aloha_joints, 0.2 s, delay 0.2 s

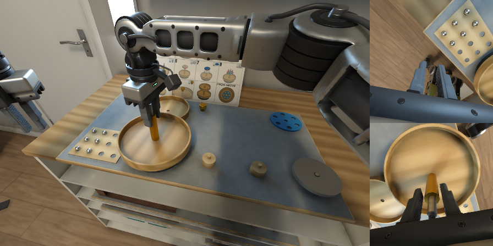R joints 102 -2 -96 67 -77 89 4, 467 69 143, 0 0 -100, -90 44 0, 32. L joints 117 67 -107 103 -78 95 -127, 419 340 170, -1 0 -100, 31 -95 0, 20. Torso joints 391. Base. Camera 124 -4 422, 75 -4 -66, -5 -100 0
[2.034, 1.162, -1.870, 1.790, -1.365, 1.662, -2.222, 0.18, 1.773, -0.041, -1.671, 1.162, -1.347, 1.555, 0.078, 0.29, 0.391, 0.000, 0.000, 0.000]

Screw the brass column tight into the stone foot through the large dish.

[2.034, 1.162, -1.870, 1.789, -1.365, 1.662, -2.222, 0.18, 1.740, -0.035, -1.621, 1.165, -1.396, 1.583, -0.821, 0.29, 0.391, 0.000, 0.000, 0.000]
